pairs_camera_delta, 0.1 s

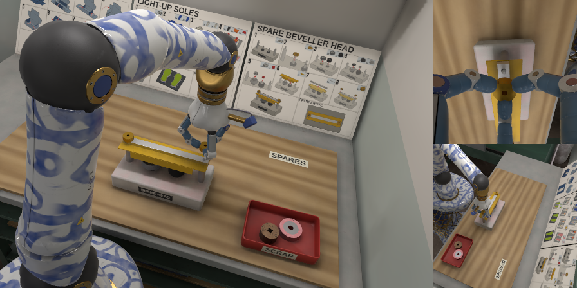R -28 12 802, -12 73 68, -73 40 -56, 20, tips 0 -19 131, 16 8 131, -15 9 131. Base. Camera 721, 13 -73 -67

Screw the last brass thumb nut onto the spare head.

position x=+0 y=+2 z=+2 rotation rx=+0.0 ry=+0.0 rz=+0.1 grip=-15 thumb thumb_x=+0 thumb_y=+9 thumb_z=-5 index index_x=-12 index_y=-7 index_z=-8 middle middle_x=+12 middle_y=-6 middle_z=-8 | base forward=+0 left=+0 turn_left=+0.0
